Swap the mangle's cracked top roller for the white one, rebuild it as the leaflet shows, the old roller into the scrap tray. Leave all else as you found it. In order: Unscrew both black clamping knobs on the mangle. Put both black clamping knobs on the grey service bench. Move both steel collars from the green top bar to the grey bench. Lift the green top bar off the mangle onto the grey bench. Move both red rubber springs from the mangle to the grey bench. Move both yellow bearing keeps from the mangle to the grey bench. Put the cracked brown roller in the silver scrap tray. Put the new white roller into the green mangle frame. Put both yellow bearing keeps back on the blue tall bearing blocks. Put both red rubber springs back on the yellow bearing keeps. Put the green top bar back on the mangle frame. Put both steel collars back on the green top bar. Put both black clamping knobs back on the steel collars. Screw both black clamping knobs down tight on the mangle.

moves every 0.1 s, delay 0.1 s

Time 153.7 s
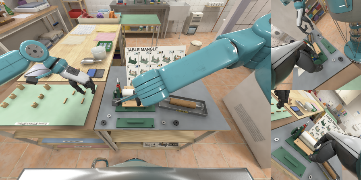C550 R505590315500600501498499600019t515523624i515570625m506544574e574525308 L445592327500600501400500500019t515477624i515429625m506457574e380553274 E500550

R499501499500501500500
hold
hold
hold
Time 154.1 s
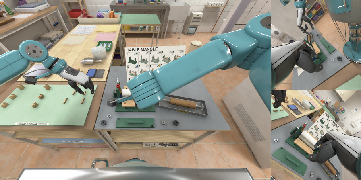C550 R505591315500600500500500600019t515523624i515570625m506544574e573525308 L445592327500600500400500500019t515477624i515429625m506457574e380553274 E500550

Ri500501500
Rt499493501i500509501m499501507
Rt499481502i500522502m498511532
Rt500471500i504529500m498540548
Rt501472498i503523498m498553542
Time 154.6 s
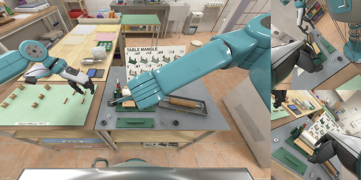C550 R505591315500600500500500600051t515506626i516592628m505553605e573525308 L445592327500600500400500500019t515477624i515429625m506457574e380553274 E500550

Ri505514497m500550520
Rt500491498m500530503
Rm500514499
hold
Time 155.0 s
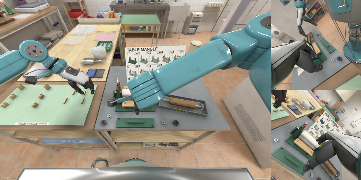C550 R505591315500600500500500600096t515488623i520604625m504604625e573525308 L445592327500600500400500500019t515477624i515429625m506457574e380553274 E500550

Rm500502500 Lt500501500i500499501
Lt500507501i500491502
Lt500519502i500479502
Lt500529500i500471499
Lt500528497i500475496
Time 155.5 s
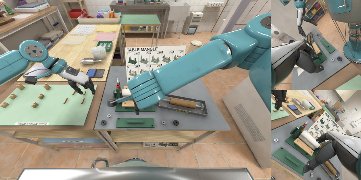C550 R505591315500600500500500600096t515488623i521604625m504606625e573525308 L445592327500600500400500500038t515489626i515414628m506457574e380553274 E500550

hold
hold
hold
hold
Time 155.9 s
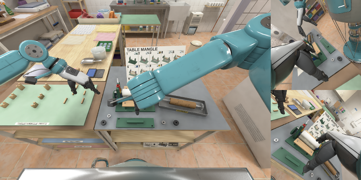C550 R505591315500600500500500600096t515488623i521604625m504606625e573525308 L445592327500600500400500500068t515511623i515399625m506457574e380553274 E500550

R500506499t500506501i501498500m500498500 Lt500495501i500501500
R499512498t500512501i501493501m500493500 Lt500487501i500506500
R497520496t500516501i500489500m500488500 L500501500t500485500i500510500
R496525495t500513500i500493499m500488500 Lt500485493
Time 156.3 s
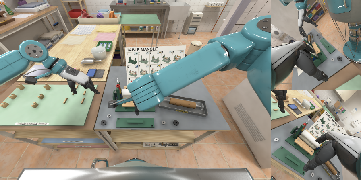C550 R504594314500600500500500600088t515496624i521597627m504602625e572528309 L445592327500600500400500500058t515503624i515404626m506457574e380553274 E500550

R497528495499500500500t500512500i500496498m500488500e491516502 Lt500486486i500509492
R497528495t500513500i500494499m500488500e492515502 Lt500488484i500511484
R497528495t500515500i500489500m500488500e490518501 Lt501490489i501511483
R497530496t500513500i500488500m500488500e492520501 L500500500i502509489
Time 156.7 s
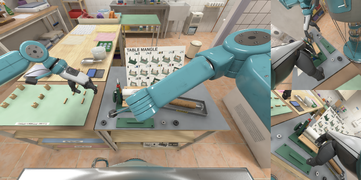C550 R503606312500600499500501600061t515512624i521589625m504586625e568536310 L445592327500600500400500500033t516486610i515419615m506457574e380553274 E500550

R498531497t500504500i500488500m500488500e493521500 Li501503496
R500533498t500501500i500489500m500495500e494522499 Lt500497499i500503499
R500534500t500501500i500495500m500495500e497526498 Li500502499
R500534500t500502500i500496500m500497500e501535495 Lt500494498i500506498m500500498
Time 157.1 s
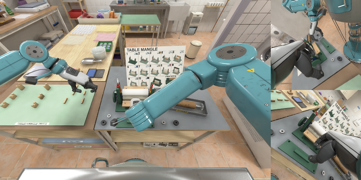C550 R502620311500600499500501600040t515520624i521574625m504575625e565546309 L445592327500600500400500500025t516481607i516425608m506457574e380553274 E500550

R500530499t500503500i500497500m500498500e506537493 Lt500501500i500501500m500500501
R501525499t501514497i500490498m500495499e506531493 Lt501497499i501505499m500500498
R500517500t500502500i500498500m500499500e503519495 Lt500502501i499498501m500500501
R500510500t500498500i500502500 Li500498501
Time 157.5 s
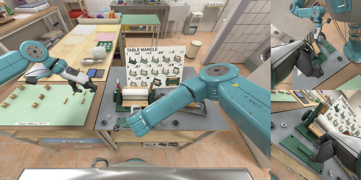C550 R502632311500600499500501600027t516527623i521567625m504571625e567558307 L445592327500600500400500500020t517478606i517430607m506457573e380553274 E500550

hold
R500501500
hold
hold
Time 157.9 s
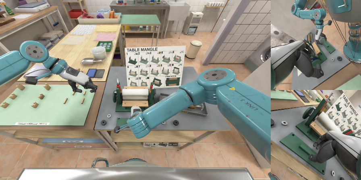C550 R502633311500600500500500600034t515522624i521571625m504571625e567559307 L445592327500600500400500500023t516479607i517427608m506457574e380553274 E500550

hold
R500505500t500501500m500499500
R500510501501501500500t500509498i500495499m500497499e502513496
R500514501t500502500i500499500m500499500e504520493
R500516501t500509498i500494499m500497499
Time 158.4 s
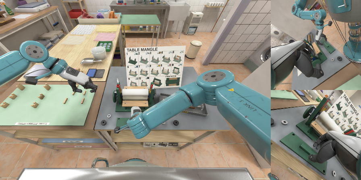C550 R502636311500600500501500600028t515526623i521569625m504569625e568564305 L445592327500600500400500500023t516479607i517427608m506457574e380553274 E500550

R500513500t500496502i500501501m500501501
R500508500t500497501
hold
R500501500t500498500
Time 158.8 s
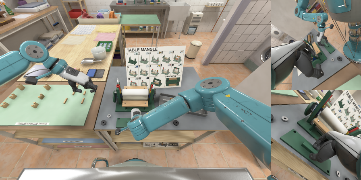C550 R502641312500600500501500600029t515525624i521569625m504570625e568567304 L445592327500600500400500500023t516479607i517427608m506457574e380553274 E500550

hold
hold
Rt500505500i500494500m500494500
hold
Rt500505500i500494500m500494500
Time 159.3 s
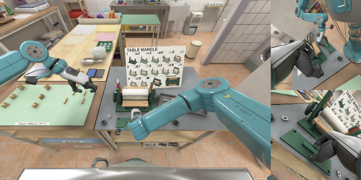C550 R502641311500600500501500600023t515527624i521565626m504566626e568567304 L445592327500600500400500500023t516479607i517427608m506457574e380553274 E500550

Rt500504500i500494500m500494500
Rt500504500i500494500m500494500
Rt500504500i500494500m500494500
Rt500504500i500498499m500499499
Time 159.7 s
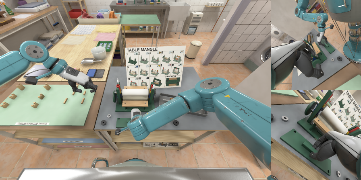C550 R502641312500600500501500600014t515531624i521560626m504560626e568567304 L445592327500600500400500500023t516479607i517427608m506457574e380553274 E500550

Rt500503499i500495499m500497499
Rt501512496i500490496m500495497
Rt502520492i499485494m501491496
Rt502523491i499484493
Rm501492497
R500496500
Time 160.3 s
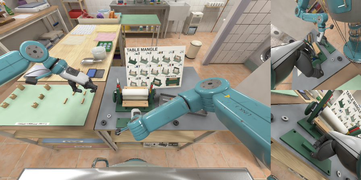C550 R502641311500600500501500600010t516533624i521558625m505559625e568567304 L445592327500600500400500500023t516479607i517427608m506457574e380553274 E500550

R500490500
R500482500
R500475500
R500466503e504480507
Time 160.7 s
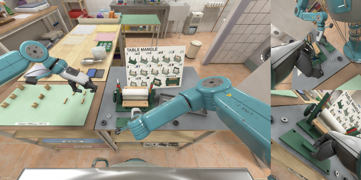C550 R502636311500600500501500600010t515533624i522558625m505559626e569564305 L445592327500600500400500500023t516479607i517427608m506457574e380553273 E500550

R500458506e505474508
R500452509e506471508
R500448511e507469507
R500446513e507468505
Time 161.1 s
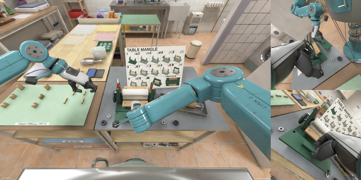C550 R503618314500600500501500600010t515533624i522558625m505559626e571552308 L445592327500600500400500500023t516479607i517427608m506457574e380553273 E500550

R500446513e508467504
R500447513e505469502
R500447514e506469501
R500454523e508472500
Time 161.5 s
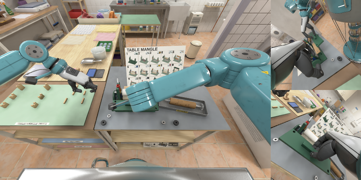C550 R503596320500600500501500600010t515533624i522558625m505559626e574539309 L445592327500600500400500500023t516479607i517427608m506457574e380553273 E500550

R500467535e507480499 Le499498499
R500482545e504491499
R500495549e503497499
R500504543500499501500t503522492m500491496e500503500
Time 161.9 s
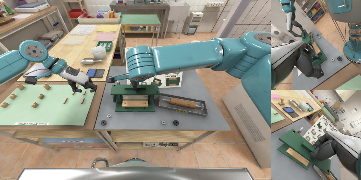C550 R503584335500600500501500600010t515533624i522558625m505559626e576533309 L445592327500600500400500500023t516479607i517427608m506457574e379552273 E500550

R500505534e499504500
R500505523e497505501
R500502514e497502501
R500501506e500499500
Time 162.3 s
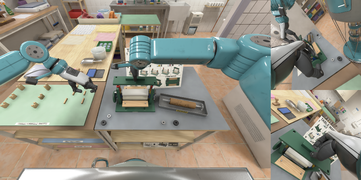C550 R503586348500600499500501600010t516533624i522558625m505559626e575535309 L445592327500600500400500500023t516479607i517427608m506457574e380553274 E500550

R500498502e499499500
Re499500500
hold
hold
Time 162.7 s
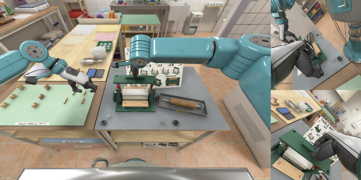C550 R503586349500600500500500600010t516533624i522558625m505559626e575535309 L445592327500600500400500500023t516479607i517427608m506457574e380553274 E500550

hold
hold
R500500500501501499500
R500502501502502498500
R499503501501502497500
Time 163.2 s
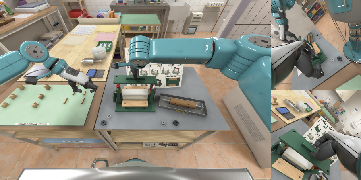C550 R503587349501600501502499600010t516533624i522558625m505559626e574535309 L445592327500600500400500500023t516479607i517427608m506457574e380553273 E500550

R499504500t504522491i498485494
R500505500
R501505500
R501504500
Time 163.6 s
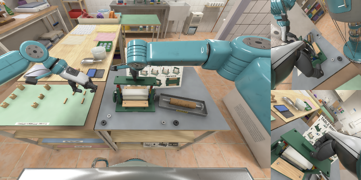C550 R503590350503600501503499600010t517533624i520558625m505558625e573537309 L445592327500600500400500500023t516479607i517427608m506457574e380553274 E500550

R500505499
R500507499500500500500
R500499500
hold
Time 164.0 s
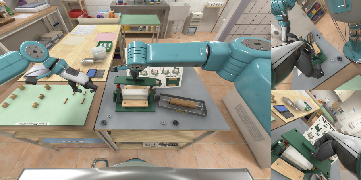C550 R503590350502600502502498600010t517533624i520558625m505558625e573537309 L445592327500600500400500500023t516479607i517427608m506457574e379553274 E500550

hold
hold
hold
R500499500t502522492
R500498500
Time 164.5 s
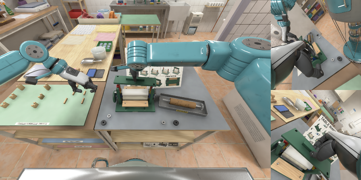C550 R503590350503600502502498600010t517533624i520558625m505558625e573537309 L445592327500600500400500500023t516479607i517427608m506457574e380553274 E500550

R500495499
R500493499
R500493500
R500495501
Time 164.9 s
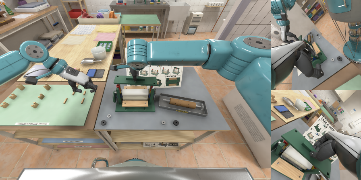C550 R503588349503600501502498600010t517533624i520558625m505558625e573536309 L445592327500600500400500500023t516479607i517427608m506457574e380553274 E500550

hold
hold
Rt501522492
R500498499
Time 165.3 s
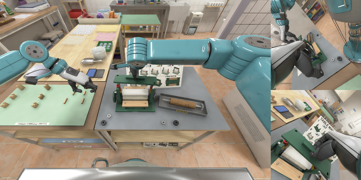C550 R503588350503600502502498600010t517533624i520558625m505558625e573536309 L445592327500600500400500500023t516479607i517427608m506457574e380553273 E500550

hold
hold
hold
R500499500500498501500
R501500499500493503500
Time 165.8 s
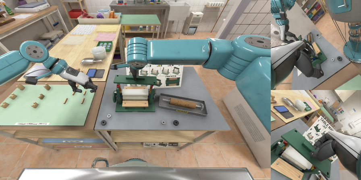C550 R503587349502600502502498600010t516533624i520558625m505558625e574536309 L445592327500600500400500500023t516479607i517427608m506457574e380553273 E500550

R502501499500492503500
R502502499500494502500
R501503499500497501500
R500504499
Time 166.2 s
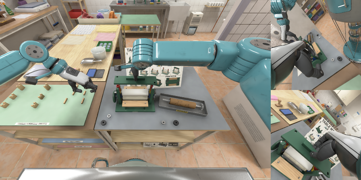C550 R503588349499600502493498600010t516533624i520558625m505558625e578537308 L445592327500600500400500500023t516479607i517427608m506457574e379553273 E500550

R500505500
R500505500
R500506500
R500499500t500522492m500493497
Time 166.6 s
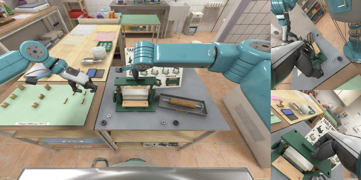C550 R503590349498600502493498600010t516533624i520558625m505558625e578538309 L445592327500600500400500500023t516479607i517427608m506457574e379553274 E500550

hold
hold
R500499500
hold
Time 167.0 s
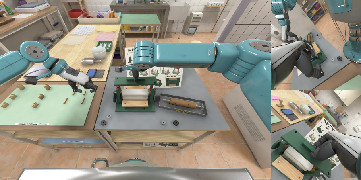C550 R503589349499600502493498600010t516533624i520558625m504558625e578538308 L445592327500600500400500500023t516479607i517427608m506457574e380553274 E500550

hold
R500496500
R500494500
R500493500
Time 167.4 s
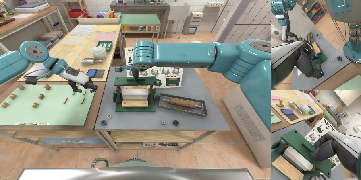C550 R503589349499600502493498600010t515533624i520558625m504558625e578538308 L445592327500600500400500500023t516479607i517427608m506457574e380553273 E500550

R500494499
hold
hold
hold
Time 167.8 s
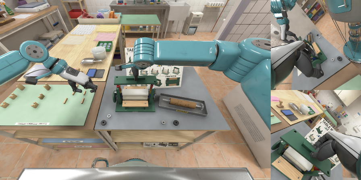C550 R503587349499600502493498600010t515533624i520558625m504558626e578537308 L445592327500600500400500500023t516479607i517427608m506457574e380553274 E500550

hold
hold
R500499500500501500500
R499501501500504499500
R498503501500505499500
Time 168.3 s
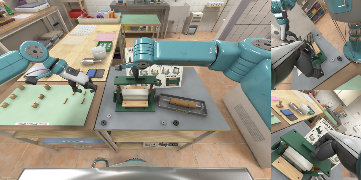C550 R503588349499600502495498600010t515533624i520558625m504558626e577537309 L445592327500600500400500500023t516479607i517427608m506457574e379553274 E500550

R498504500
R499505500
R501505500
R500504500
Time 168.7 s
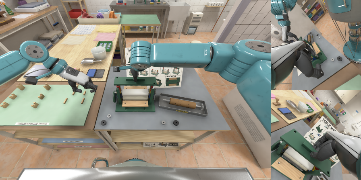C550 R503590349500600502498498600010t515533624i520558625m504558626e576539309 L445592327500600500400500500023t516479607i517427608m506457574e380553273 E500550

R500504500
R500504500
R500504499
R500505499
